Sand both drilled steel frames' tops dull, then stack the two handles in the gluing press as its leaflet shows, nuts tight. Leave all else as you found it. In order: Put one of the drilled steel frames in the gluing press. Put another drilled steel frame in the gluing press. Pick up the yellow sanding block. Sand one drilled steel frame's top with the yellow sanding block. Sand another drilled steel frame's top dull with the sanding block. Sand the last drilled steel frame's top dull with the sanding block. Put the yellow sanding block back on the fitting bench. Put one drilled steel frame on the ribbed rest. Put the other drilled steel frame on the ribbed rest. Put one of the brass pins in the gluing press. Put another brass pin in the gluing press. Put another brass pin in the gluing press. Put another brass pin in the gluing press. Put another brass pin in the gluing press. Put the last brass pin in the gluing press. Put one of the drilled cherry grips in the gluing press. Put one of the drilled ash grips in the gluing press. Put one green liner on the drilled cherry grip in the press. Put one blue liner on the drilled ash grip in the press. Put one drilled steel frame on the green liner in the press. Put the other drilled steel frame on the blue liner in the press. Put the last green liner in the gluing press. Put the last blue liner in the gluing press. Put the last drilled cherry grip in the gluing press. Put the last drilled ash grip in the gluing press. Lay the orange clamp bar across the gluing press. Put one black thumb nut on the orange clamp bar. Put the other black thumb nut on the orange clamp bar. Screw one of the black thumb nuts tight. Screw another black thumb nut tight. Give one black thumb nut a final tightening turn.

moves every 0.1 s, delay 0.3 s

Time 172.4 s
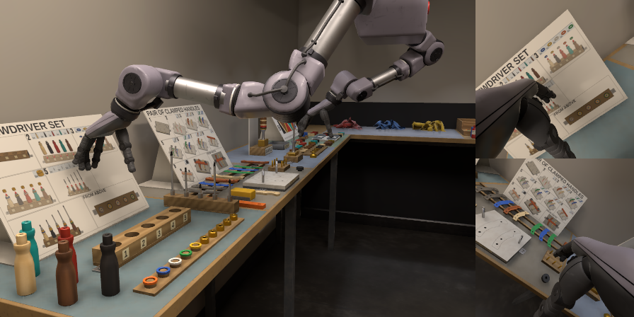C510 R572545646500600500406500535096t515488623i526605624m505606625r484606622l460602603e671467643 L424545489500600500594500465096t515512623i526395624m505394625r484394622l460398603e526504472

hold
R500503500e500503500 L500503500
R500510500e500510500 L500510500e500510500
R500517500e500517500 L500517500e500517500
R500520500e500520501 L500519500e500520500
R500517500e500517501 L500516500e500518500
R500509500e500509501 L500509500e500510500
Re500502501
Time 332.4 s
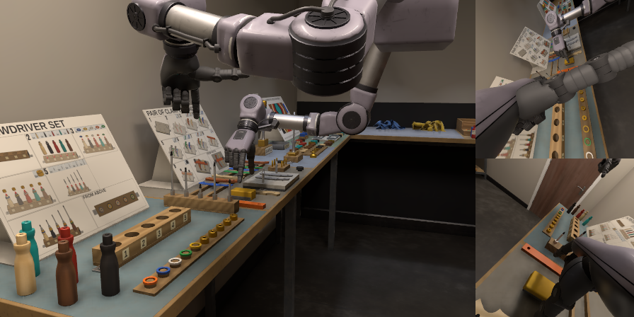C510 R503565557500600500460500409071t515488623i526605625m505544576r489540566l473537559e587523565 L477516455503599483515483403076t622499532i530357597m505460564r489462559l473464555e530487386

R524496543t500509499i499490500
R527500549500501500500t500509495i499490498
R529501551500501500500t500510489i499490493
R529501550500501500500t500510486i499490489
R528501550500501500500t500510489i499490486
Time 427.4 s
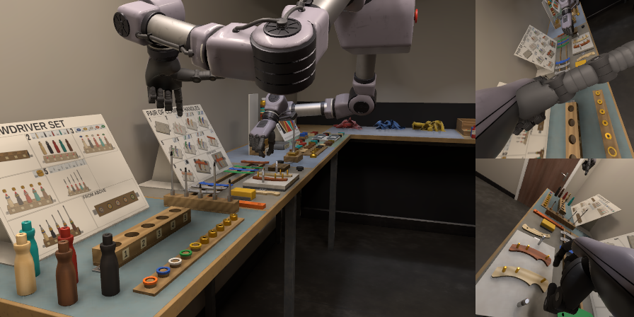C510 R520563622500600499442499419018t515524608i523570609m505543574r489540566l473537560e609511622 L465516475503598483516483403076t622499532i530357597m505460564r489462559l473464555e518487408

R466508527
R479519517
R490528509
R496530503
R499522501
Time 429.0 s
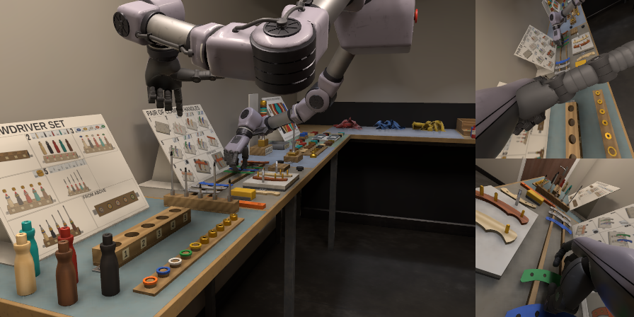C510 R498580638500600499444500417018t515524608i523570609m505543574r489540566l473537560e572508622 L464516475503598483516483403076t622499532i530357597m505460564r489462559l473464555e518487408

hold
Rt500501500i500498500
Rt500504500i499495500
hold
Ri499495500
Rt500502500i499495500
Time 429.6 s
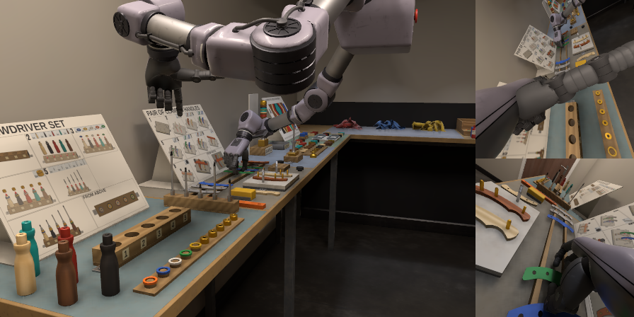C510 R498582638500600500444500417017t515524608i523569609m505543574r489540566l473537560e571508621 L465516475503599483516483403076t622499532i530357597m505460564r489462559l473464555e518487408

Ri499495500
Rt500502500i499495500
Rt500500499i500499499
Rt501503498i500498498m500500498r500500498l500500498
Rm500500497r500500497
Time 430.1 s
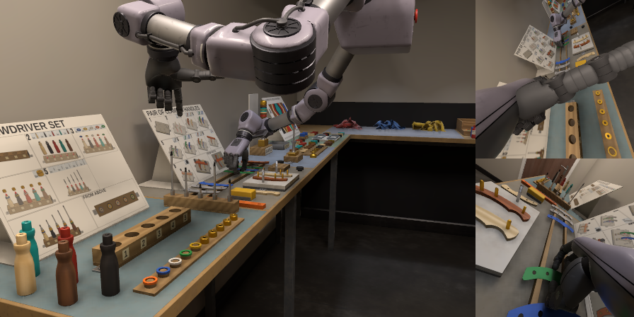C510 R498582638500600500444500417010t515528609i522562610m505543574r489540566l473537560e571508621 L465516475503599483516483403076t622499532i530357597m505460564r489462559l473464555e518487408

Rt501505499i500496499m500500497l500500497
Rm500500497r500500497
R500498500m500500497l500500498
R500486500m500500497r500501498l500501498
R500471499r500501498
R503459495
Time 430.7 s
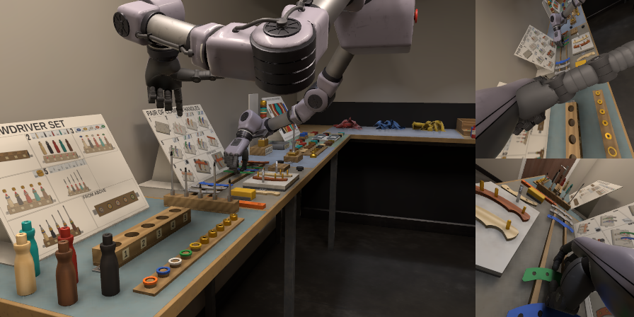C510 R498582638500600500444500417008t515528608i522560609m505543571r489540562l473537557e571508621 L465516475503599483516483403076t622499532i530357597m505460564r489462559l473464555e518487408

R508458488
R516468476
R523482464
R529494456499500500500
R529499456499501500500
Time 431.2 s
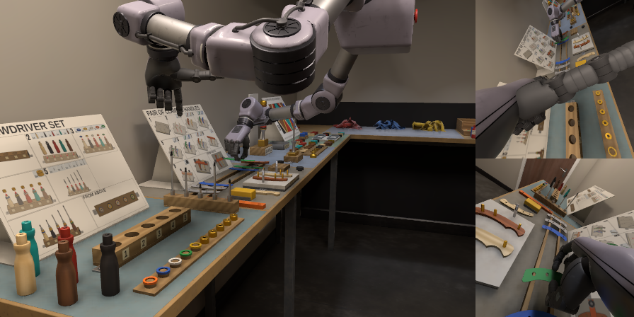C510 R500567636500600500444500417008t515529608i522560610m505543568r488541560l473538555e579509623 L465516475503599483516483403076t622499532i530357597m505460564r489462559l473464555e518487408

R529500456
R529501455
R528501456
R527503458499501500500
R520509469
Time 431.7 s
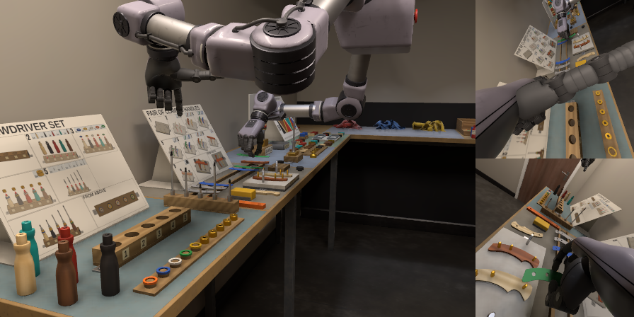C510 R514562616500600501443501418008t515529608i522560610m505543568r488541560l473538555e600515617 L465516475503599483516483403076t622499532i530357597m505460564r489462559l473464555e518487408

R513516479
R506521490
R502522497
R501514500
hold
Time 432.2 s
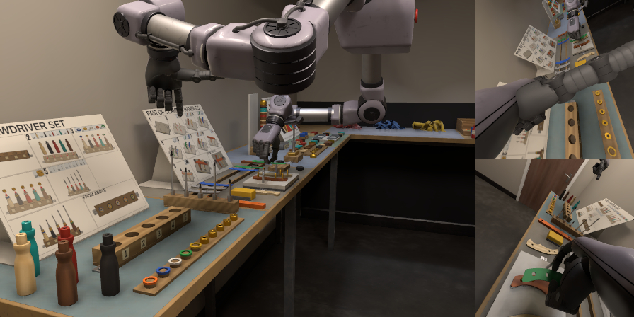C510 R525566598500600500443500418008t515529608i522560610m505543568r488541560l473538555e614517608 L465516475503598483516483403076t622499532i530357597m505460564r489462559l473464555e518487408

R500500500
hold
hold
hold
R500503501
R500506502499501499500
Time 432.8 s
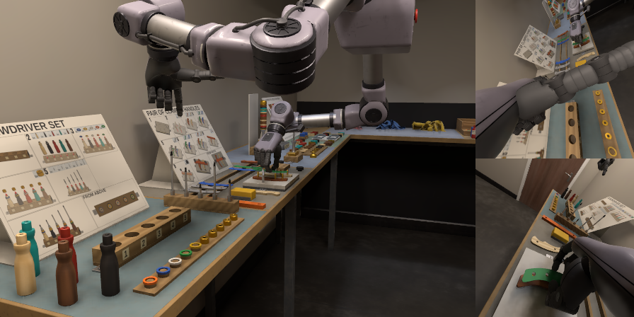C510 R526572597500600500443500418008t515529608i522560610m505543568r488541560l473538555e614518605 L465516475503598483516483403076t622499532i530357597m505460564r489462559l473464555e518487408

R501507501
R500506501
R500504500
hold
hold
R501505500
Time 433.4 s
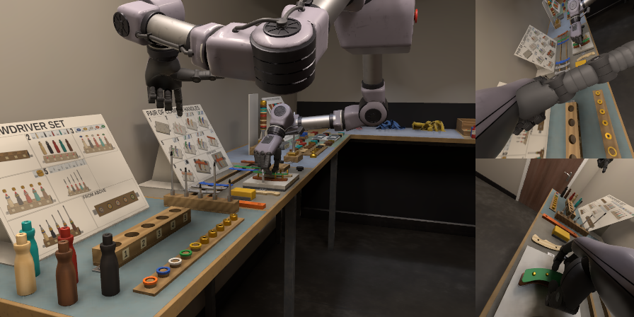C510 R526574597501600499442500419008t515529608i522560610m505543568r488541560l473538555e613519605 L465516475503598483516483403076t622499532i530357597m505460564r489462559l473464555e518487408

R500510500
R500508500
R499503500
R500500500
hold
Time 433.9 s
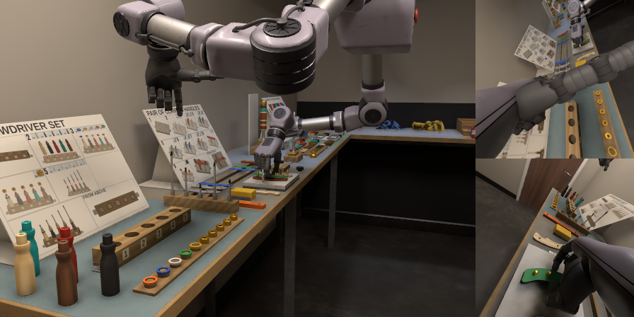C510 R526577597501600499442500418008t515529608i522560610m505543568r488541560l473538555e613519604 L465516475503598483516483403076t622499532i530357597m505460564r489462559l473464555e518487408

Rt500503499
Rt500501500i500499500
Rt500499500i500501500
hold
Rt500498500i500502500
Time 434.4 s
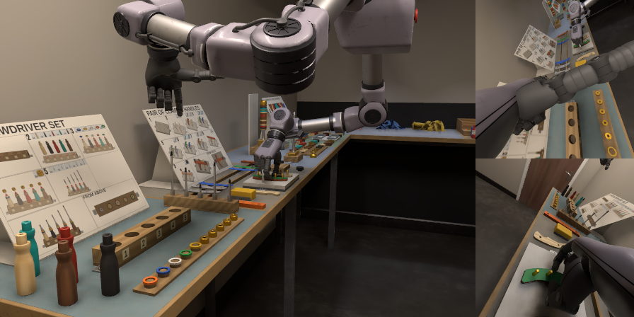C510 R526577597501600499442500418008t515528608i522560610m505543568r488541560l473538555e613519604 L465516475503598483516483403076t622499532i530357597m505460564r489462559l473464555e518487408

Ri500502500
Rt500497500i500505500m500500502r500500502l500500501
Rt501495500i501507500m500500504r500499504l500499503
Rt500497500m500500505r500499505l500499504
Rt500499500m500500504r500499504
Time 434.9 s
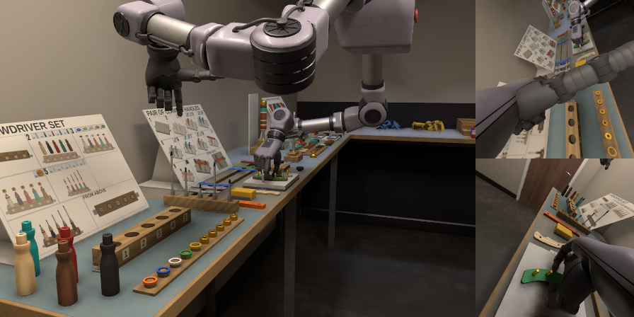C510 R526577597501600499442500418011t515527608i522562610m505543568r488541560l473538555e613519604 L465516475503599483516483403076t622499532i530357597m505460564r489462559l473464555e518487408

R500498500l500500502
R500484500
R499469503r500500501
R494463515
R488469529
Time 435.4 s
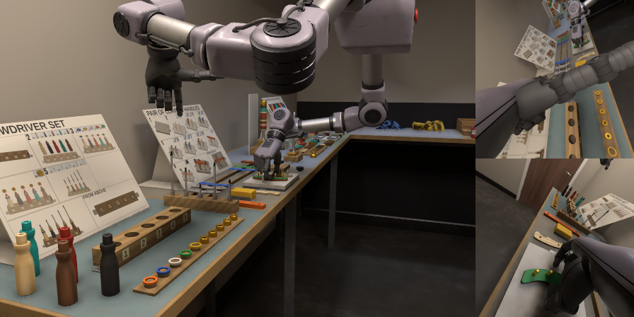C510 R526577597501600499442500418017t515524608i523569610m505543573r489540565l473537559e613519604 L465516475503598483516483403076t622499532i530357597m505460564r489462559l473464555e518487408

R483480542500499500500
R480493549m500500501
R478500552
R478500552
R479500552501499501500
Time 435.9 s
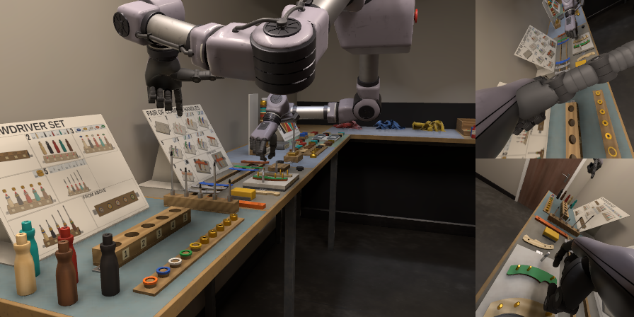C510 R522563608501600499442500418017t515524608i523569610m505543574r489540566l473538559e609515615 L465516475503599483516483403076t622499532i530357597m505460564r489462559l473464555e518487408

R479500552
R479501552
R480504549
R485513538502499500500
R490524524
